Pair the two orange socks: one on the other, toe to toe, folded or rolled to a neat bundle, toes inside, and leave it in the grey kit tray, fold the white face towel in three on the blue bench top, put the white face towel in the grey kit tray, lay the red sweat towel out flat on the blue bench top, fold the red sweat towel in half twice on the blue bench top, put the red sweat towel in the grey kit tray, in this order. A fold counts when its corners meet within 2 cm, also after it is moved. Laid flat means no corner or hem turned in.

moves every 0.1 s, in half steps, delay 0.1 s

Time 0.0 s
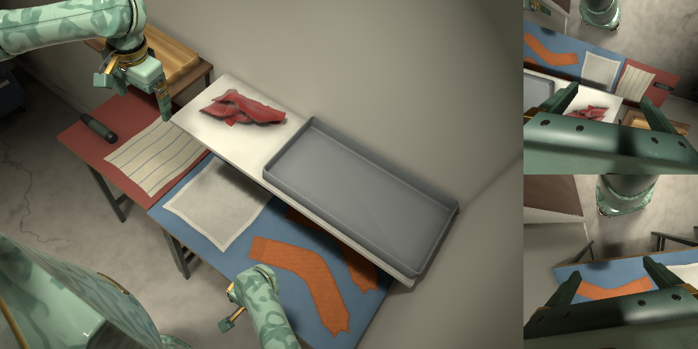C557 R510745306501600501416500554110e525651247 L447651389500600501415499553110e377608375

hold
B500502498
B499507493
B498514485
B497522477
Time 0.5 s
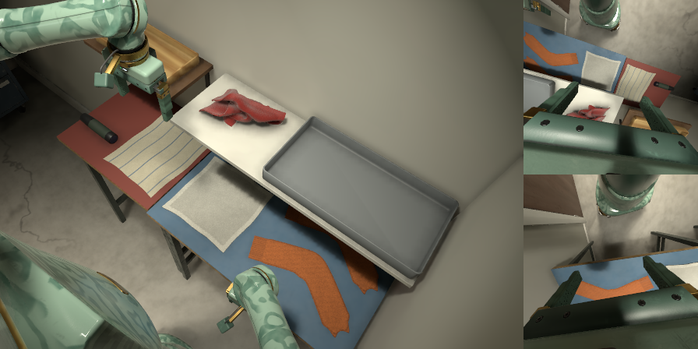C557 R509745306500600501417500556110e521651246 L448651390499600501417499555110e377608378

L494500501 B497528471
R496498502 B496534465
B496538461
B496542457
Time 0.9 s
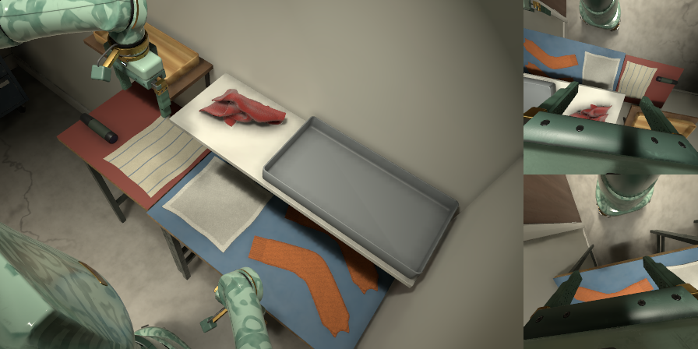C557 R500745304501600500423500564110e506651244 L447651394500600501423499563110e376608389

B496544454
B495545453
B495546452
B496545454
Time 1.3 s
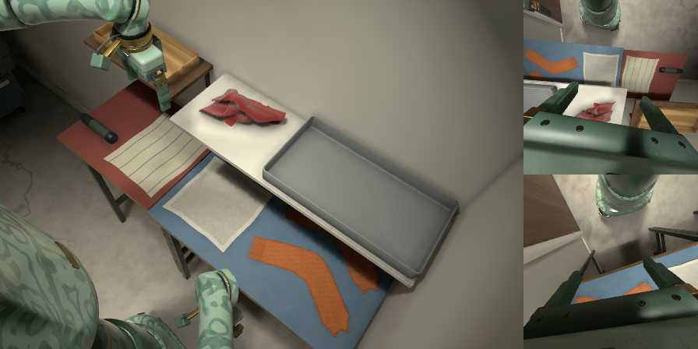C557 R487745304501600500433500574110e485651242 L448651400500600501432499574110e377608405

B496542457
B496538460
B496534464
B497530470
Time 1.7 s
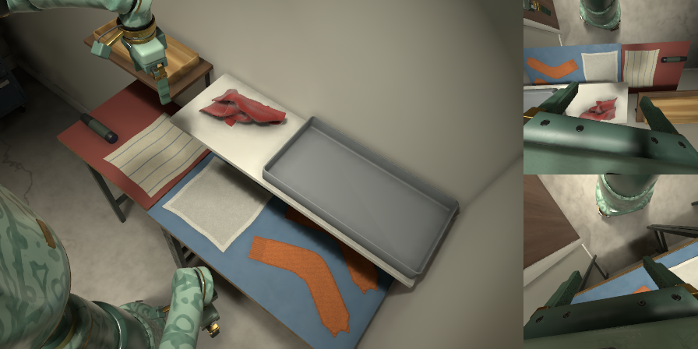C557 R475745305501600500444500583110e467651244 L450651406500600501443499582110e380608419

B497523477
B498516483
B499509490
hold
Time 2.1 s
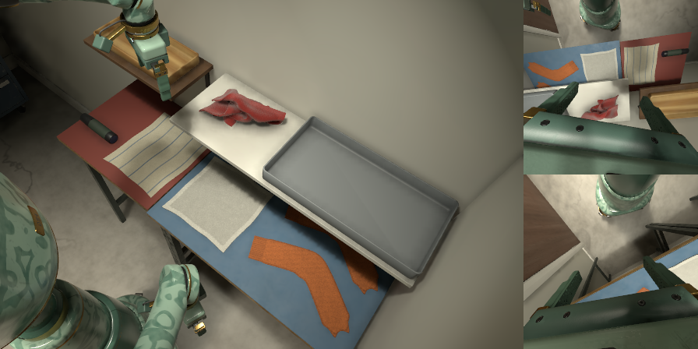C557 R471745306501600500447501585110e459651246 L450651408500600501447500585110e382608425

hold
hold
hold
hold
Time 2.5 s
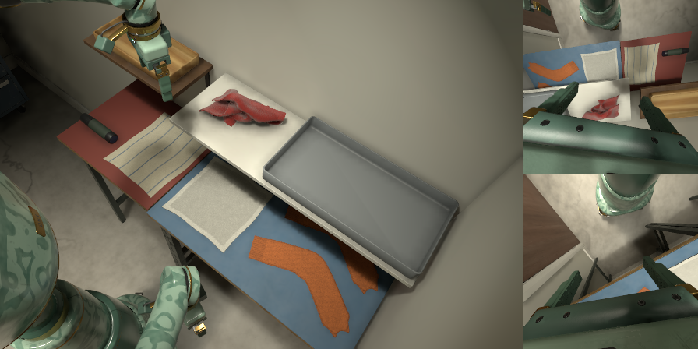C557 R472745306501600500447500585110e459651246 L451651407500600501447499585110e382608425

hold
hold
hold
R502500500
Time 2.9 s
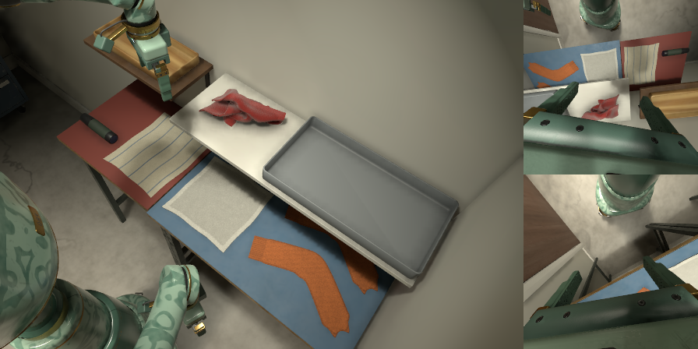C557 R472745306501600500447500585110e459651246 L451651408500600501447499585110e382608425

R508498505502498496500
R523492511505498492500
R542488519508496485500
R563482529512492479500
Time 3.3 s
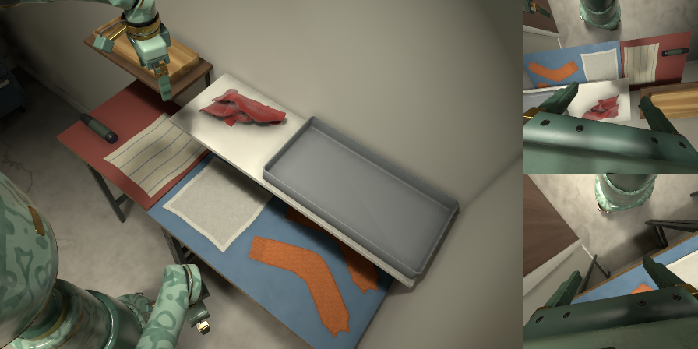C557 R477743308507600504446501584110e460651246 L451651408500600501447499585110e382608425

R580472539517488474500
R596460547520486466500
R607446556522482460500e530480503
R616430563525476456500e536476504
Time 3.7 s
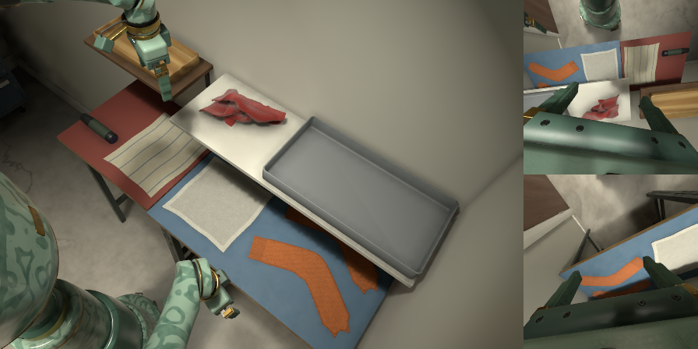C557 R497735319529594519437503578110e465648247 L451651408500600501447499585110e382608425

R621414571525472450500e536474504
R618396577526466446500e534472506
R614376583526460442500e536468504
R601362585525454440500
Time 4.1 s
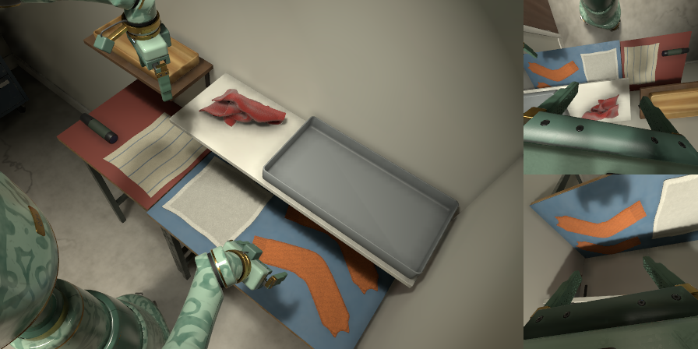C557 R522713335553571546423517562110e473641249 L451651408500600501447499585110e382608425

R583348585521446438500
R564342581517442435500e538460500
R540346575511440433500e538456502
R519354566503436432500
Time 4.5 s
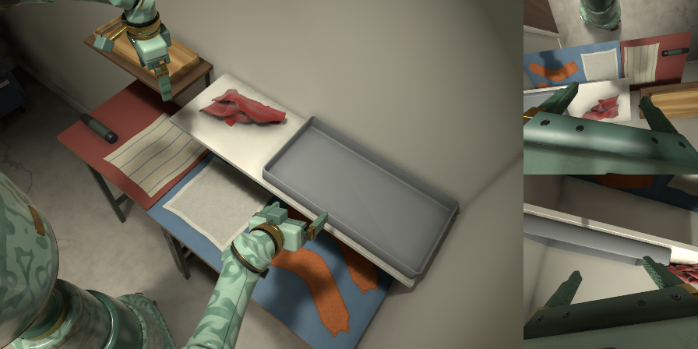C557 R536680353553538576419550531110e481632249 L451651408500600501447499585110e382608425

R502368553493434433500
R490386537487436434500
R485406523479438435500e528452497
R485430506471442436500e526450497
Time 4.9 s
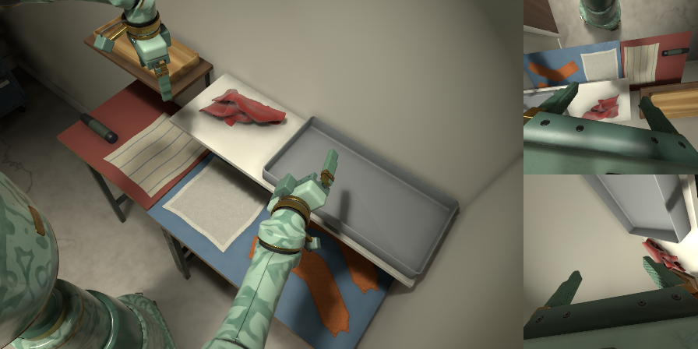C557 R535655362527526593449585490110e489621249 L451651408500600501447499585110e382608425

R493452489462448440500e525450495
R505466472456452441500e523450494
R521478456452460444500e521450494
R534482443449468450500e517450492
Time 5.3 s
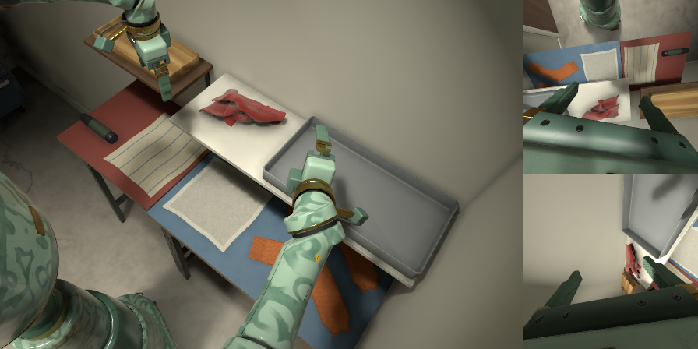C557 R536647357510548587500588452110e494610248 L451651408500600501447499585110e382608425

R548484433449476454500e515452494
R556480426448484456500e511452489
R563476420448492460500e509456491
R563470418452498465500e507462491
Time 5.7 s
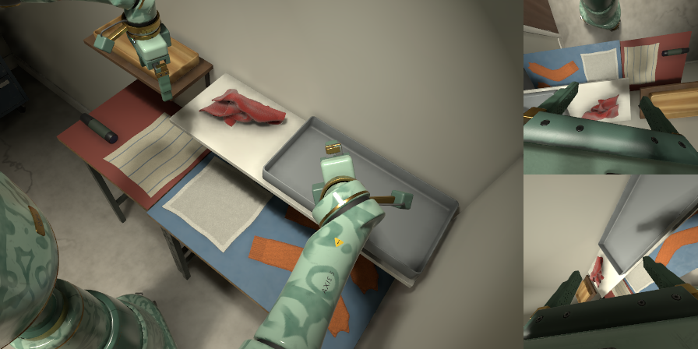C557 R548643341521573565532558425110e496600246 L451651408500600501447499585110e382608425

R563464418455502469500e507466495
R559462422461504474500e503466490
R552460427466508476500e503468490
R543460436472508481500e503476494
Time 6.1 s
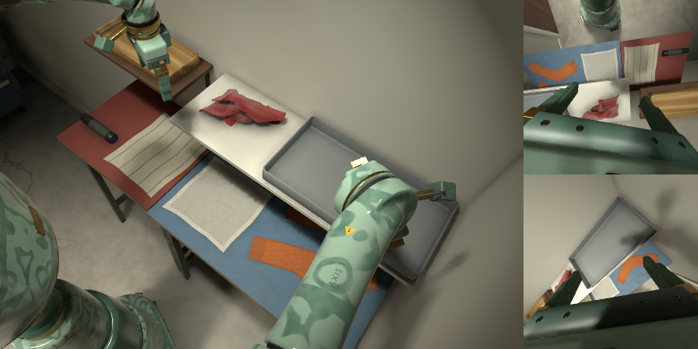C557 R562635324539582541539526412110e497593243 L451651408500600501447499585110e382608425

R536464446475508485500e500480496
R527470457481508488500e500484496
R520478468487506491500e500488496
R512484481493504493500e500494498
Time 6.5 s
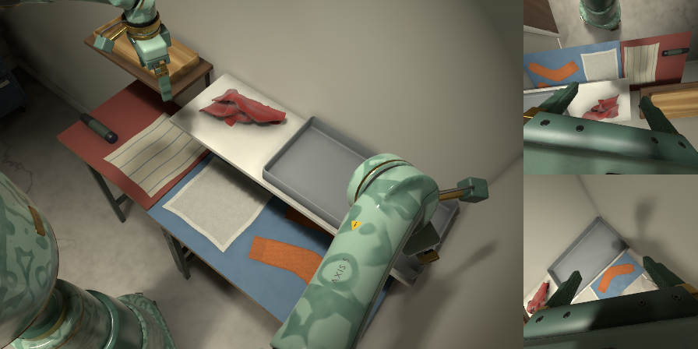C557 R568629314549583527536509407110e497589242 L451651408500600501447499585110e382608425

R503492490
R498498498498502500500
hold
R500498502500500500500
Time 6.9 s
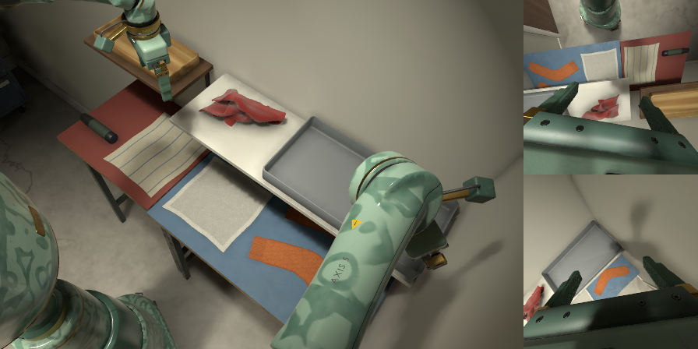C557 R569628313550583524534507406110e497589242 L451651408500600501447499585110e382608425

hold
hold
L502500498500498498500
L510502497502496496500
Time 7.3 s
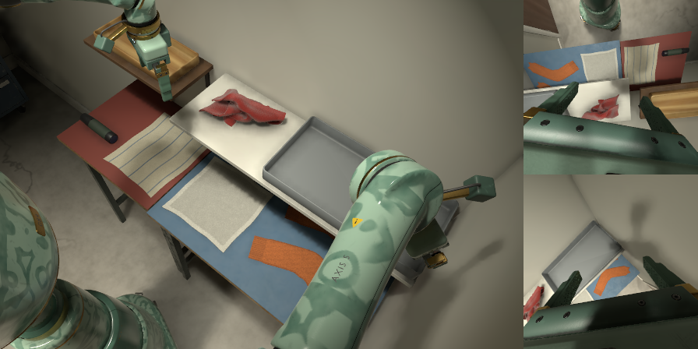C557 R569628313550583525534507406110e497589243 L451651407501600501446500584110e382608425

L519504494503492494500e508498497
L525506493503490490500e508498497
L533508492503488486500e511500495
L541510488506484485500e515502494
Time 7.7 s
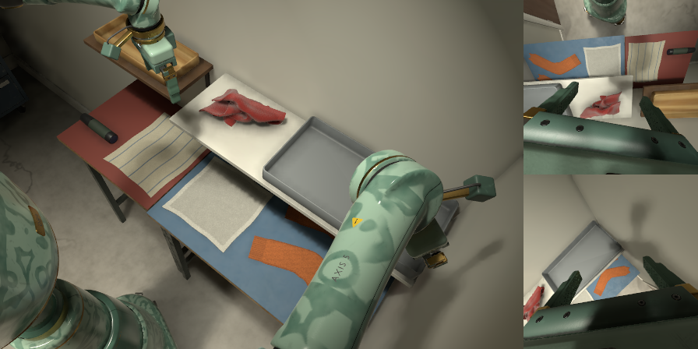C557 R569628313550583525534507406110e497589243 L458653406508600504439502579110e384608424

L550508487506482481500e519500492
L558508484505484476500e519502490
L568504483505484470500e521502488
L575500480506486466500e523500488
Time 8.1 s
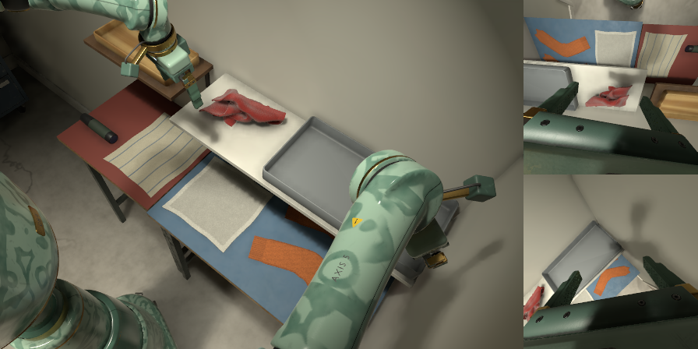C557 R569628313550583525534507406110e497589243 L469655403523597510431509572110e389609422

L581496475506488460500e526498487
L590490469505490456500e528498485
L595480462503494452500e530498483
L598470452504502448500e530498481
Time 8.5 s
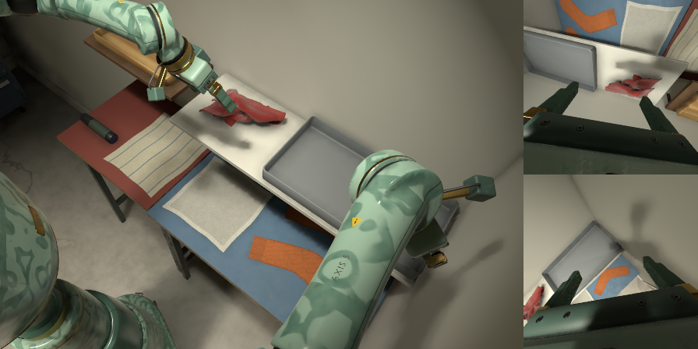C557 R569628313550583525534507406110e497589243 L489653397550585516432528567110e395608418

L599456442502510446500e530496481
L596442428502518444500e532494479
L590430413504528442500e533494477
L581418400508538441500e533488477
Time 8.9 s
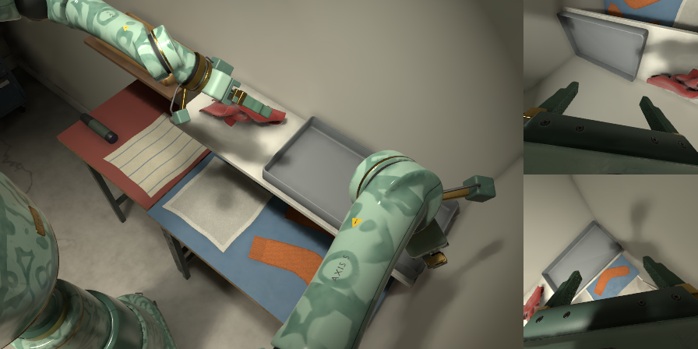C557 R569628313550583525534507406110e497589243 L510642383581558509456549576110e403607414

L566408388514546443500e533482477
L548404374520554446500e533478477
L529404364528562447500e533476477
L507416358534568449500e531474477
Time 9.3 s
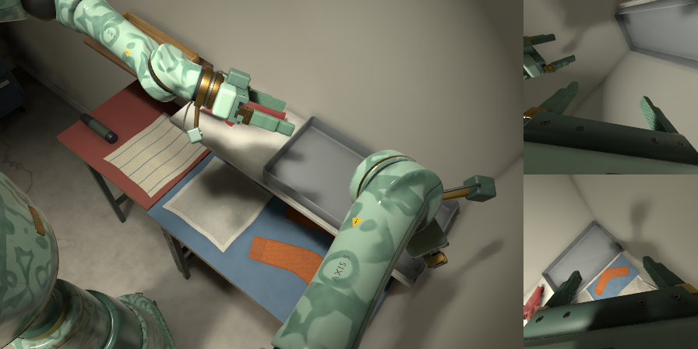C557 R569628313550583525534507406110e497589243 L522622357595523480509543590110e410602409

L486430354541570454500e529472477
L465452357549570459500e527470477
L450478366556572464500
L440508383562570470500
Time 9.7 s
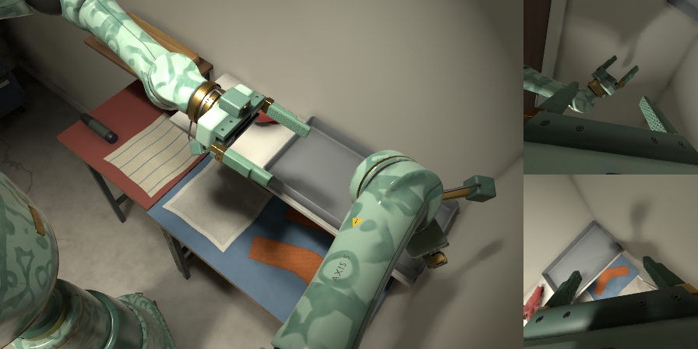C557 R569628313550583525534507406110e497589243 L516611326578512439562501579110e417595403

L432534402567568475500e525466473
L433556430571564479500e519468476
R498500500 L438576461576558486500e521464470
L445582490577552490500e519462472
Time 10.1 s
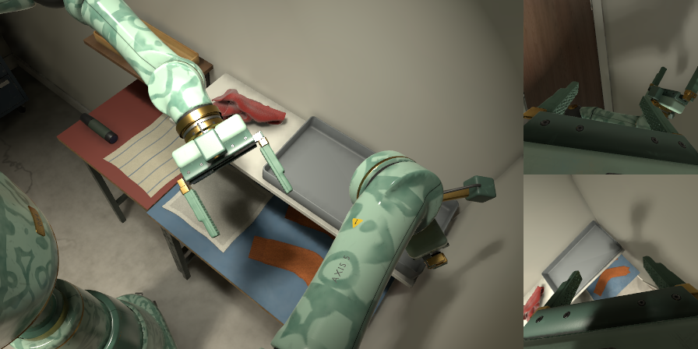C557 R569628313550583525534507406110e497588243 L503623310547541422586460530110e422587397

L458582518577544492500e519464472
L471580543579536494500e517470470
L485562563579530494500e516460467
L495552580577522494500e513468471
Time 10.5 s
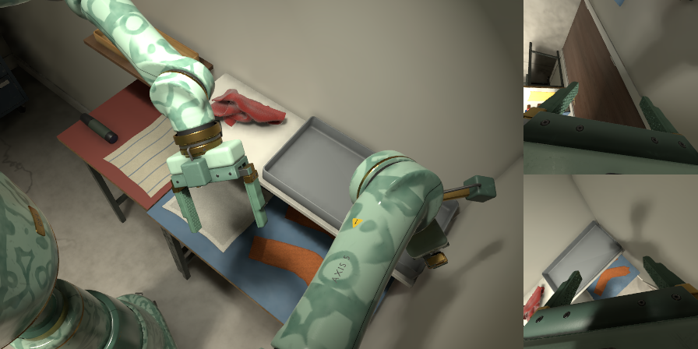C557 R569628313550583525534507406110e497589242 L496640318530579447586453479110e425580391

L504532591575516494500e511470473
L512514594571510494500e511470471
L516502592569504493500e509470469
L521486589563500491500e507472473
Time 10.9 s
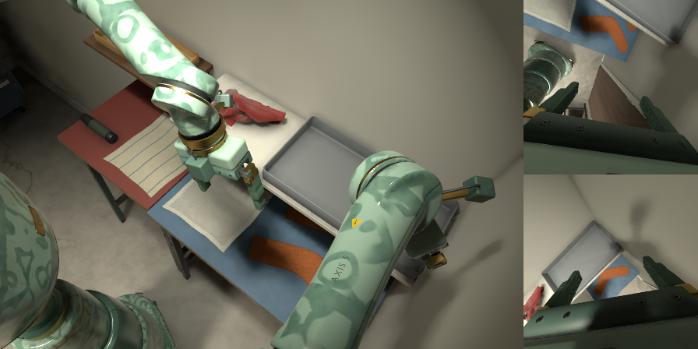C557 R569628313550583525534507406110e497589242 L498644338531595492581470450110e427574386

L521474583557498490500e507478475
L520466575551496489500e504480478
L519460566545494489500e504482480
L516458556540492488500e504484480
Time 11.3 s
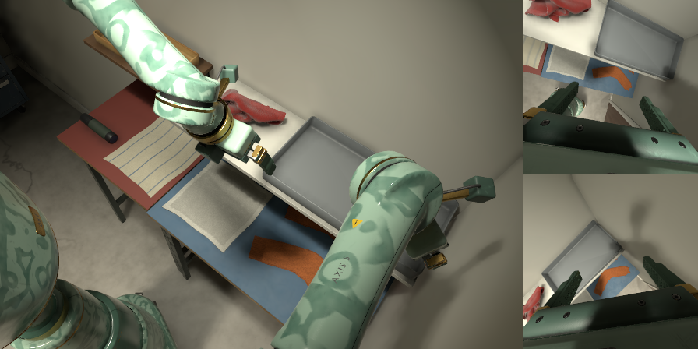C557 R569628313550583525535507406110e497589242 L503638354537588530581485444110e428570381

L513460546535494490500e504486480
L510464535529494491500e502488484
L507468527523494492500e501492488
L506474521517496494500e501494492
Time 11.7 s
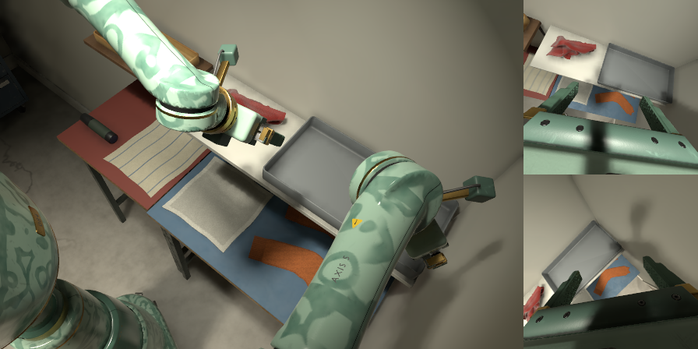C557 R569628313550583525535507406110e497589242 L505630363540577550583492445110e429567378

L502482514511498495500
L501490508506498497500
hold
hold
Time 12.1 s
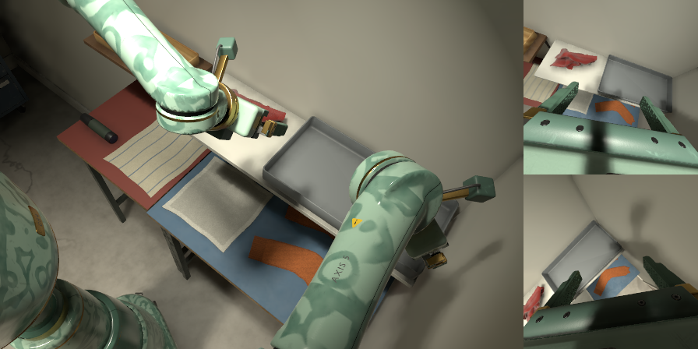C557 R569628313550583525535507406110e497589242 L506628365541573555584493446110e429566377

hold
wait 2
L496498500
hold
hold
